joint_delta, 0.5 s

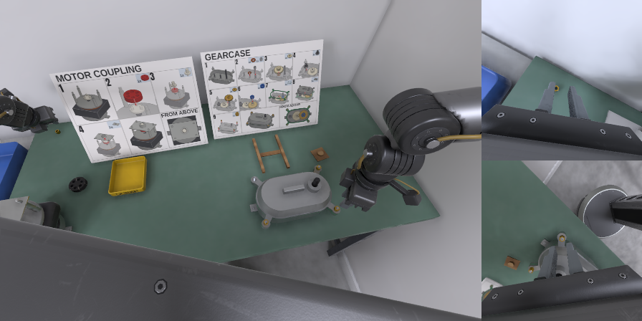R joints 96 31 -115 129 -69 -10 108, 395 -215 133, 1 0 -100, -97 23 -1, 20. L joints 73 68 -117 50 -20 -1 -55, 535 811 65, 48 38 -79, 62 -78 0, 26. Torso joints 844. Base. Head 11 57. Camera 119 14 676, 53 10 -84, 19 -98 0

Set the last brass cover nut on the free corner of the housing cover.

R500500500499500501500500 L492497502501507492507500 B500500500
